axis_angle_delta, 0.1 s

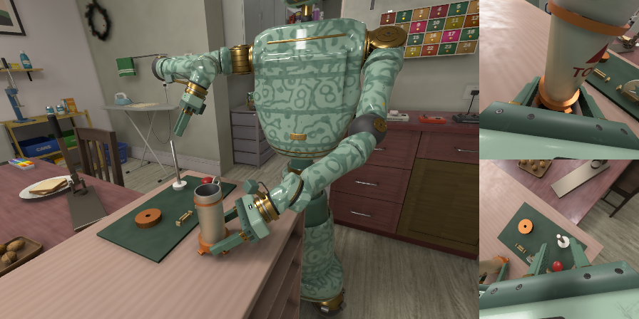R 400 -341 209, 37 -38 -85, -72 -69 0, 40. L 612 -116 23, 47 -77 -42, -85 -53 1, 71. Base. Camera 960 111 379, -85 -37 -38, -38 92 -6

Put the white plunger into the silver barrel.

right position: 0.1 0.0 -0.2; rotation: 0.08 -0.06 -0.99 0.3
left position: 0.0 0.0 0.0; rotation: -0.99 0.00 0.16 0.1; gripper: 6.1
base: 0.0 0.0 0.0
